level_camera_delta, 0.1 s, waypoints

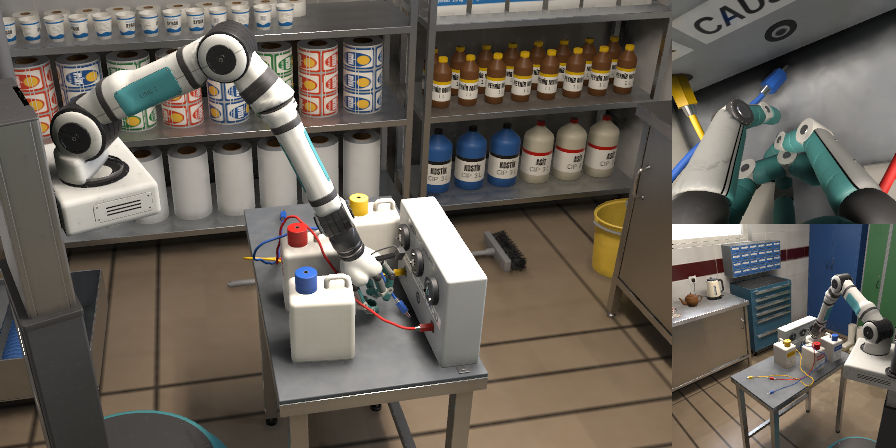R 90 1029 1456, 39 92 8, -82 39 -42, 21, tips 0 -20 146, -15 3 116, 13 18 147, -8 11 147, 21 8 90. Base. Camera 1071, 0 49 87, 100 1 0

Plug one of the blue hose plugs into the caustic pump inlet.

R501503502504510500499t500501500i498503496m500500500r500500500l499499503 B500500500
